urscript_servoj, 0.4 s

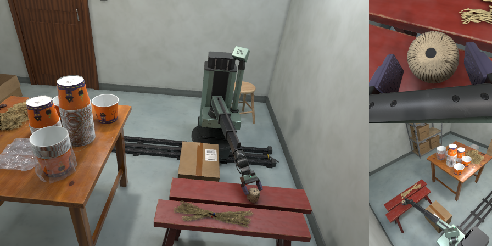R joints -10 205 199 24 -36 152, 982 204 521, 76 37 -54, 44 -90 -1, 94. Torso joints 149. Base. Camera 2227 -212 1797, -84 -3 -54, -7 100 5
servoj([-0.1704, 0.205, 0.199, 0.4188, -0.6259, 2.6471])
rq_move(0)
set_torso([0.149])
set_base([0.000, 0.000, 0.0000])

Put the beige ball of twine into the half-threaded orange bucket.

servoj([-0.1794, 0.221, 0.214, 0.2935, -0.7475, 2.7486])
set_base([0.000, 0.000, -0.0001])
